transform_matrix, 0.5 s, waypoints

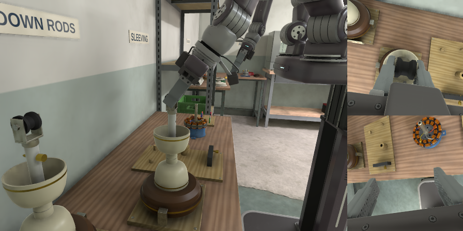R 326 -98 341, 42 36 -84, 5 -93 -37, 94. L 500 495 309, 58 -1 -81, -1 -100 0, 35. Base. Camera 380 1027 431, 20 -93 -29, -98 -22 1
right matrix: 0.908 0.052 0.416 0.326 -0.111 -0.927 0.358 -0.098 0.405 -0.371 -0.836 0.341; gripper: 0.094
left matrix: 0.812 -0.008 0.583 0.500 -0.006 -1.000 -0.005 0.495 0.583 0.000 -0.812 0.309; gripper: 0.035
base: 0.000 0.000 0.000

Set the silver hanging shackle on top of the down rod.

right matrix: 0.907 0.052 0.417 0.326 -0.112 -0.927 0.358 -0.098 0.406 -0.372 -0.835 0.341
left matrix: 0.813 -0.008 0.582 0.500 -0.007 -1.000 -0.005 0.495 0.582 0.000 -0.813 0.307; gripper: 0.056
